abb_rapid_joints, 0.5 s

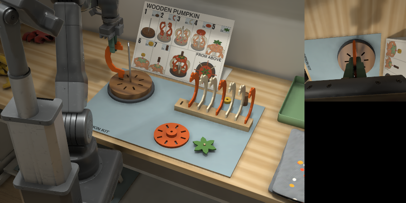R joints -7 30 81 0 69 -67, 556 -1 188, 0 0 -100, 96 -27 0, 5. Torso joints 413. Camera -962 -487 1137, 77 17 -61, 20 -98 -2
MoveAbsJ [-7.4,30.3,81.1,-0.1,68.5,-66.9], vmax, fine, tool0;
g_MoveTo 5.4;
Set_torso [413.4];

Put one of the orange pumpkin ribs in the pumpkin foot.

MoveAbsJ [-7.5,30.8,81.9,-0.1,67.3,-66.8], vmax, fine, tool0;
g_MoveTo 0.0;
